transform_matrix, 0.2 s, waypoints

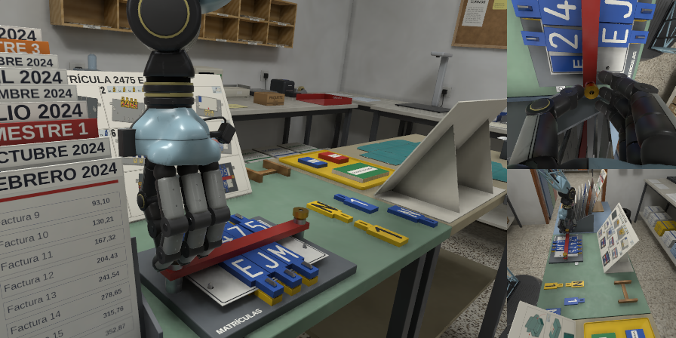R 546 350 84, -13 -2 -99, -97 -21 13, 24, tips 0 -24 176, 30 19 178, 0 23 178, -30 19 178. Base. Camera 97 511 335, 82 -49 -29, -49 -87 9
matrix: 0.212 -0.969 -0.130 0.546 -0.977 -0.211 -0.021 0.350 -0.008 0.132 -0.991 0.084; gripper: 0.024; thumb: 0.000 -0.024 0.176; index: 0.030 0.019 0.178; middle: 0.000 0.023 0.178; ring: -0.030 0.019 0.178
base: 0.000 0.000 0.000

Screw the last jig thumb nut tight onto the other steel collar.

matrix: -0.083 -0.987 -0.134 0.545 -0.997 0.082 0.010 0.350 0.001 0.135 -0.991 0.084; gripper: 0.006; thumb: 0.000 0.000 0.165; index: 0.030 0.008 0.173; middle: 0.000 0.007 0.173; ring: -0.030 0.008 0.173
